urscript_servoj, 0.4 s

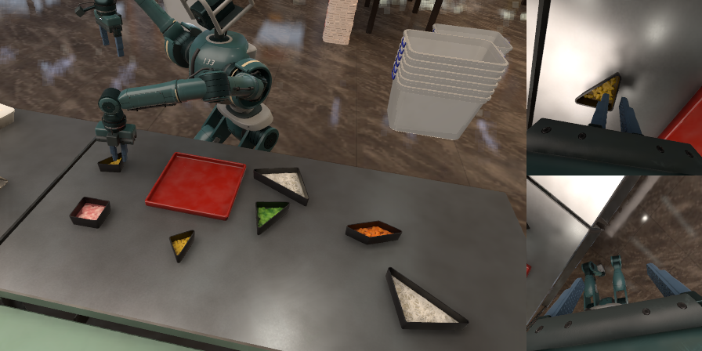R joints 151 36 -118 96 -43 99 -128, 378 -175 255, 0 0 -100, 0 -100 0, 110. L joints 119 26 -124 76 -59 75 -92, 555 170 47, 3 -4 -100, -75 65 -6, 20. Torso joints 255. Base. Camera 892 1172 837, -54 -54 -65, -75 66 7
servoj([2.6327, 0.6336, -2.0517, 1.6833, -0.7463, 1.7233, -2.2383]) # right
rq_move(0) # right
servoj([2.0704, 0.4554, -2.1685, 1.3253, -1.0269, 1.3090, -1.6110]) # left
rq_move(209) # left
set_torso([0.255])
set_base([0.000, 0.000, 0.0000])

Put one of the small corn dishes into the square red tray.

servoj([2.0405, 0.4610, -2.1775, 1.3399, -1.0489, 1.2726, -1.6027]) # left
